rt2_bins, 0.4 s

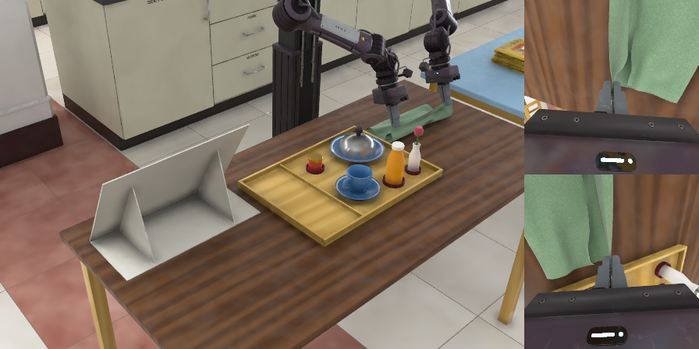R 457 -102 64, 39 -3 -92, 92 -7 39, 2. L 476 145 65, 39 -3 -92, -92 7 -39, 2. Base. Camera 1528 -1578 1062, -63 54 -56, 65 76 -1

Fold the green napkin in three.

0 89 132 112 125 74 127 252 89 131 111 123 75 129 243 128 128 128
